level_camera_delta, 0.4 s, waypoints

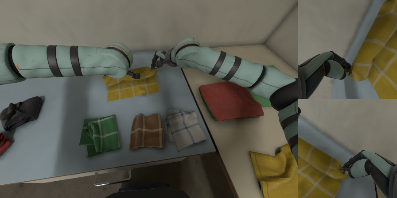R 33 370 432, -33 94 7, -23 -16 96, 0, tips 14 40 103, 18 45 106, 3 39 103. L -161 356 370, -39 92 5, 23 16 -96, 0, tips 12 -42 102, 18 -45 105, 5 -42 103. Base. Head -5 38. Camera 566, 2 82 57, 100 -2 0

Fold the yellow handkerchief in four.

R506516482509498502500t503526484i497478487m501495496 L507520479509498502500t504478486i497521489m499506496 B500500499
